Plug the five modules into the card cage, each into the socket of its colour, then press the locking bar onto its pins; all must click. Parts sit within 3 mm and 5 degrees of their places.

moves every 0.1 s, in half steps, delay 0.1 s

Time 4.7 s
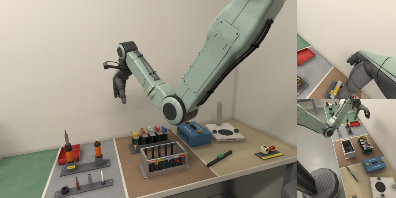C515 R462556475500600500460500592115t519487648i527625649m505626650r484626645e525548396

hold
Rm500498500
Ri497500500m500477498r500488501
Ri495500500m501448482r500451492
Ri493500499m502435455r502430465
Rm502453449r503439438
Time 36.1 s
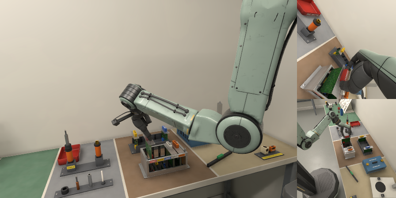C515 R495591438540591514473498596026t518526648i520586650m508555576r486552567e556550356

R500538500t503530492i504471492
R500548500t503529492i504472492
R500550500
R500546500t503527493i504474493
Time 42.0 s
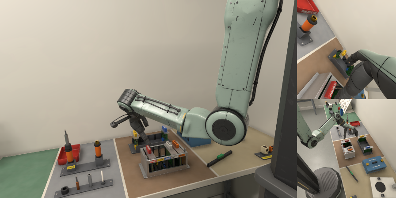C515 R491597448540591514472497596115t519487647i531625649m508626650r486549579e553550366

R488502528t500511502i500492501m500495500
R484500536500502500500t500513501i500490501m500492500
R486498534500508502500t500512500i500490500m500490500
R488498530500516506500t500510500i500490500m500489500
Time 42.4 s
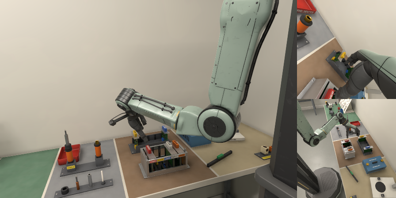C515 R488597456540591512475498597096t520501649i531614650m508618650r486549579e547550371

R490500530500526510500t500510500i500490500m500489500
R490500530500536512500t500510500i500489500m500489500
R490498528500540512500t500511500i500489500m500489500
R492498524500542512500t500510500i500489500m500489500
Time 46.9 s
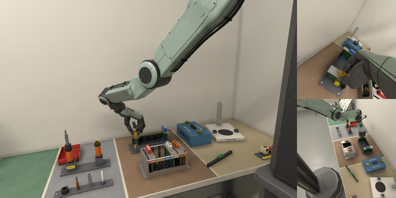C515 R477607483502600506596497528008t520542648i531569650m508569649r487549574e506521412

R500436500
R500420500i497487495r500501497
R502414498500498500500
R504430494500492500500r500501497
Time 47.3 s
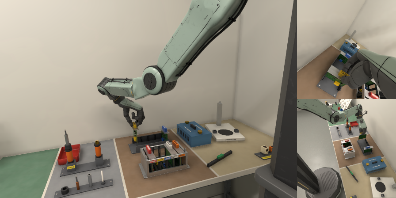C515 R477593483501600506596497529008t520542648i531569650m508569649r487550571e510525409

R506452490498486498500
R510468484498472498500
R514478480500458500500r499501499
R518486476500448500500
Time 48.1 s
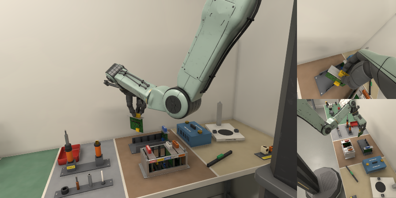C515 R482579476499600505564497577008t520542648i531569650m508569649r486552567e528542390

R516500478500436500500
R514500478500434500500
R514502478500434500500
R514502478500436500500
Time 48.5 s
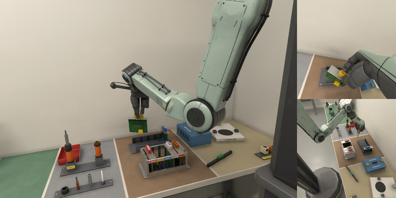C515 R485578470497600503518497598008t520542648i531569650m508569649r486552567e543548379

R514500478500438500500
R514500478500438500500
R516500478500438500500
R516500478500440500500
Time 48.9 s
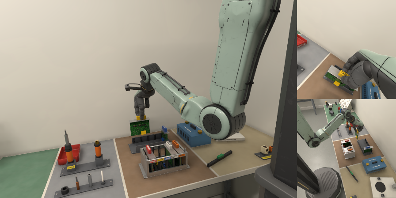C515 R488579465497600502463497593008t520542648i531569650m508569649r486552567e554550370

R514500478500442500500
R516502478500440498500
R516502476500438498500
R516500474500436500500
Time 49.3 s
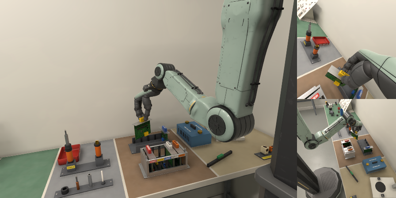C515 R492579460497600501429497571008t520542648i531569650m508569649r486552567e555550369

R518500474500434500500
R518502472500434498500
R520502470498434498500
R522500468498434498500
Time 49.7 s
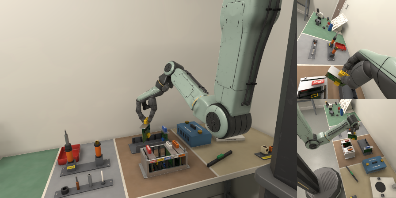C515 R495579454496600501404496528008t520542648i531569650m508569649r486552567e555550373

R526500460498436498500
R528504454498444498500
R528514456498462498500
R524524462498478498500
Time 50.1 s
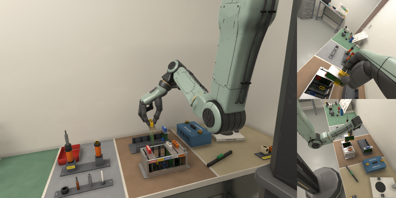C515 R501579445496600500402496481008t520542648i531569650m508569649r486552567e554549378

R514530476
R506528492
R502518498
R500506500
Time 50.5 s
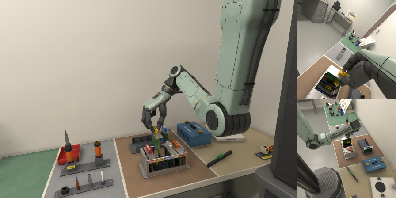C515 R504585440497600499404497471008t520542648i531569650m508569649r486552567e556550374

hold
hold
hold
hold
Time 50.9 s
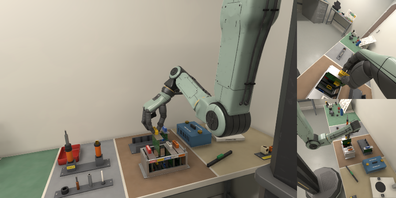C515 R504585440497600499404497471008t520542648i531569650m508569649r486552567e556550374

R500502500
R500504498500500502500
R500504496
R500504498
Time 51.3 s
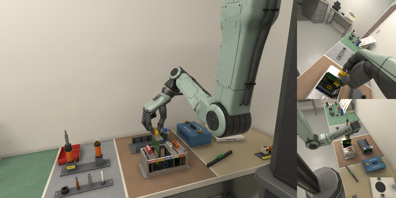C515 R504586440497600499404496471008t520542648i531569650m508569649r486552567e556550374

R500508498
R500510498
R500508498
R502504496498500500500
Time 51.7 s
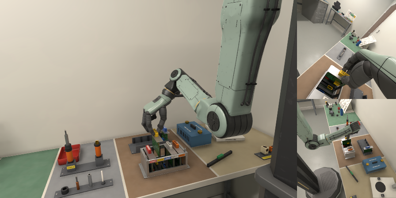C515 R504588439496600499404496471008t520542648i531569650m508569649r486552567e556550373

R500506500
R498508504496500500500
R498508508492500498500
R498506510492500498500
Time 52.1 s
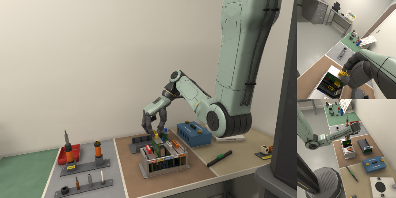C515 R504590439497600496404496472008t520542648i531569650m508569649r486552567e556550373

hold
R500500502
hold
hold
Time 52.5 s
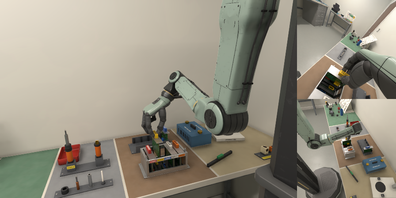C515 R504590440497600493404496472008t520542648i531569650m508569649r486552567e555550376

R500514500
R500532502
R500548500
R500554500
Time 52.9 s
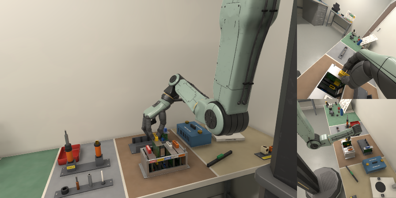C515 R504595441497600493404495472008t520542648i531569650m508569649r486552567e555550376

R500548500
R500538500
R500524498
R500510500
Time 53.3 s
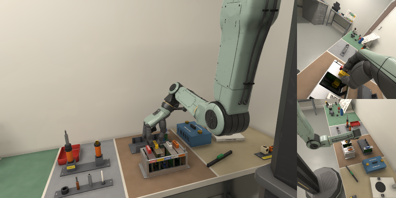C515 R504604441497600493404495472008t520542648i531569650m508569649r486552567e555550375

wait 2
Rt502517494i498490496m499492496
Rt501506498i499497499m500497499
Rt500499500i500501500m500501500
R500502500
Ri500501500m500501500
Rt500499500i500501500m500501500
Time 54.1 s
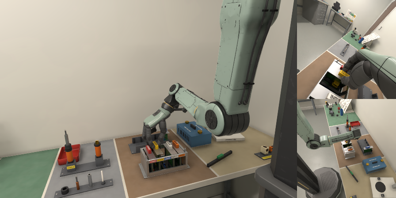C515 R504605441497600494404496472012t520540648i531571650m508571649r486552567e555550375

Rt500497500i500503500m500503500
Rt500496500i500504500m500504500
Rr500500501
Rt500499500i500503500m500503500r500498505
Rr501497508
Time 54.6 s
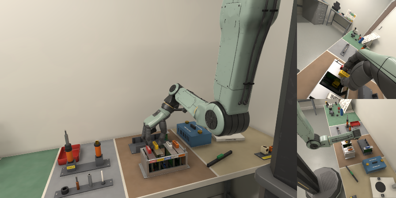C515 R504605441497600493404496472019t520536648i531574650m508575650r486552568e555550375

Rr501497508
hold
R500498500r500500502
R500496500
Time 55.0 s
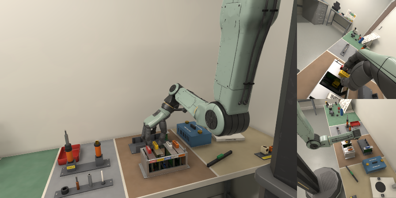C515 R504605441497600493404496472021t520536648i531576650m508576649r487548577e555550375

R500486500r500500501
R500476500500500498500r500500502
R504470500502500492500r500500502
R508472500504498484500r500500502
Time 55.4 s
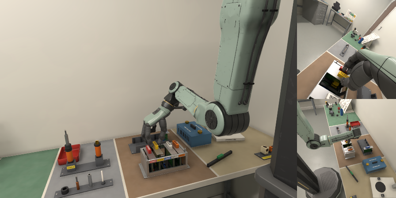C515 R504602441498600494404496472021t520536648i531576650m508576649r487548578e555550375

R516488502504498482500
R522504502504498486500
R516518502502500492500
R506526500
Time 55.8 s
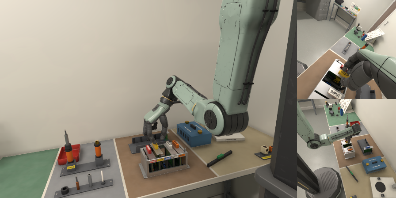C515 R508599441509600497405508471021t520536648i531576650m508576649r487548580e555550375

R502530500
R500536500
R502536500m500501501
R502536500i500502501
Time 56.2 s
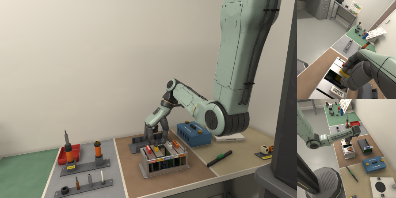C515 R508603441510599497405508471020t520536648i531575649m508575649r487548580e555550375

R504536502
Ri500505502m500505503
Ri500506503m500506504
Ri500507503m500507504
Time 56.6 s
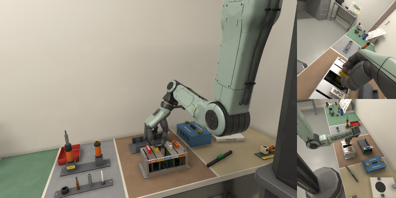C515 R507604441508600497405507471017t520536648i530572648m508572648r487548580e555550375

R506530504m500508504
R506506506i501508503m500509504
R506478510t500499500i501510503m500510504
R506464528m500508503
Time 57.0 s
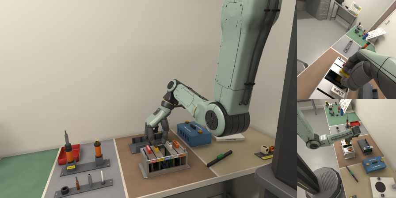C515 R509602442510599497405508471025t520536648i531580651m508580652r487548580e555550376

R508462548i500499499m500500499
R513478572500500502500i500496498m500496498
R519494596500500506500i500495499m500495498
R521502608498500508500
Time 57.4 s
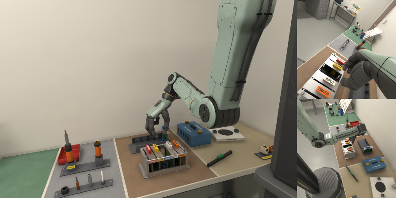C515 R511596457508600497405507471024t520535648i531578650m508579650r487548580e553547390

R519504610498500510500
R519502602500500510500
R519500594500500510500
R517502582
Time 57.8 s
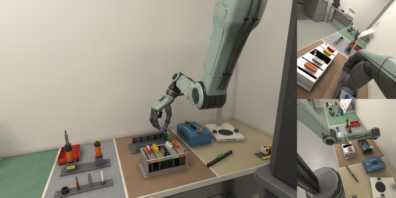C515 R515597480500600494404498471023t520535648i531577650m508578650r487548580e553537412

R513506574502500504500
R509512566
R508516546
R504520524
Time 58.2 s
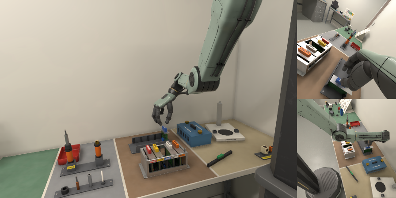C515 R518599494498600494404496471023t520535648i531577650m508578650r487548580e554529425

R502514508
R500504502
hold
hold
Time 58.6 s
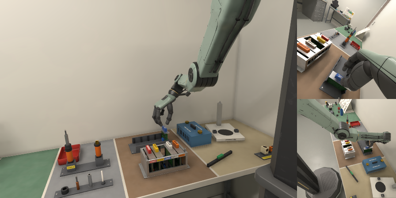C515 R518601496498600495404497471023t520535648i531577650m508578650r487548580e554525430

hold
R502508500500502500500
R504516498
R502522498
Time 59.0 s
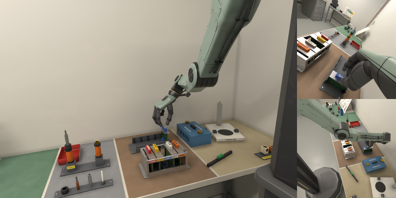C515 R518603496498600495404497471023t520535648i531577650m508578650r487548580e554525430

R502526500i500497500m500498500
R500524500t500503501i500493500m500495500
R500516500m500495500
R500508500t500504500i499493499m500494499
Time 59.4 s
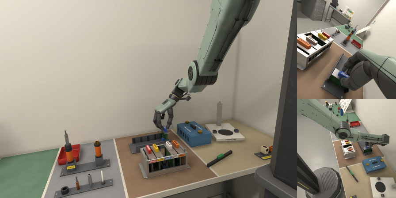C515 R519608496498600495404497472018t520536649i531573651m508575650r487548580e554524431

Rt500506500i499493500m500494500
Rt500506500i500494500
Rt500500499i500499499m500495500
Rt500507498i499495498m500498499
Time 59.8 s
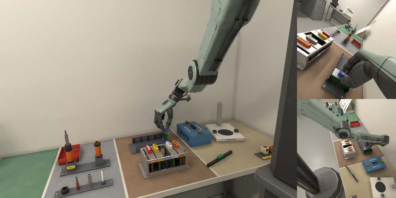C515 R519608496498600495404497472011t519539650i531568651m508569650r487548580e554523432

Rt501517495i498490497m500494497r500500497
Rt503527491i497486495m499491495r500500496
Rt503528490i497485494m499489494
R500498500t503528490i497484494r500500496
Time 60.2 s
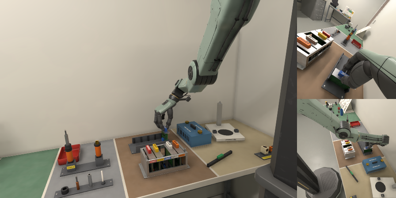C515 R519609496498600495404497472008t519540649i531567651m508568650r487548576e554523432

R500486500
R500468500r500500497
R500446500r500501497
R500428500
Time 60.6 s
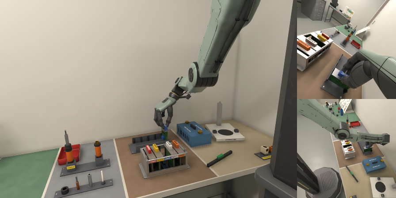C515 R519602496498600495404497472008t520540649i532567651m508568649r487549572e554526429

R500414500r500501497
R500410500
R500430500r500501497
R500456500
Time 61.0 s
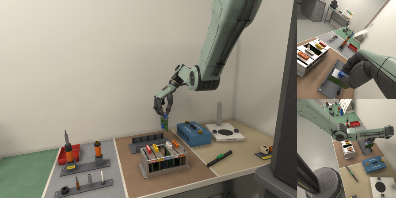C515 R519584496498600496404497472008t519540649i532566651m508568650r487550569e554528426

R500478502
Rt504528490r500502499
hold
hold
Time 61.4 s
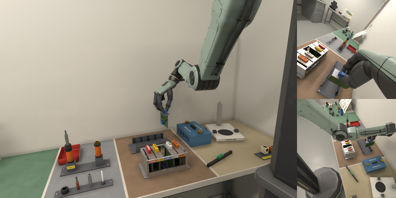C515 R519581496498600495404497472008t519540649i532566651m508568650r487551567e554528427

hold
B494500500
B482500500
B470500499
R504494490 B460500499
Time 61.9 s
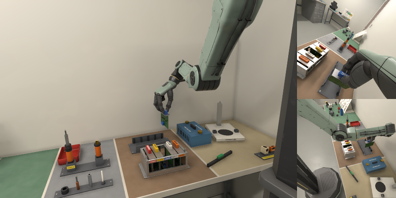C515 R520582494498600494404497472008t519540649i532566651m508568650r487552567e555528424

B453500499
B448500499
Rt505528490 B447500499
B449500499
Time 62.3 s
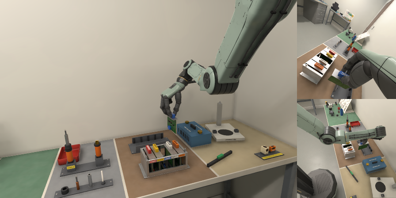C515 R529581474498600495404497472008t519540649i532566651m508568650r487552567e564528405

B453500499
B460500499
B470500499
B482500499
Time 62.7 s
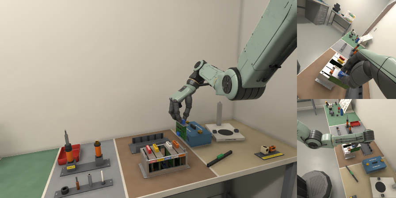C515 R538581453498600495404497472008t519540649i532566651m508568650r487552567e573528383

R496504506498500500500 B493500500
Rt506528490i495484494
hold
hold
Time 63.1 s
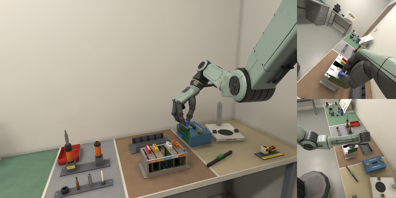C515 R539581451498600495404496472008t519540649i532567651m508568650r487552567e574528381

hold
hold
hold
hold
